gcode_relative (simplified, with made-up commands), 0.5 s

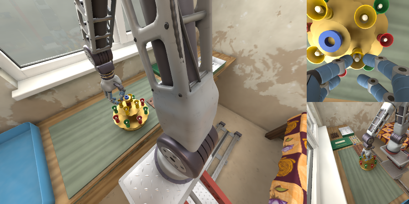R 684 20 193, -2 0 -100, -17 99 0, 14, tips 18 -15 147, 18 15 147, -18 6 147, -18 -38 146. Base. Head -43 49. Camera 260 137 617, 48 -45 -76, -68 -73 0

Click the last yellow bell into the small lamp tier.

G91 G1 X0.3 Y0.2 Z-14.1 A0.0 B0.0 C0.0 S15.3
M100 (thumb) 0.9 -0.3 -0.5
M100 (index) 0.0 1.8 0.6
M100 (ring) 0.0 6.8 0.1
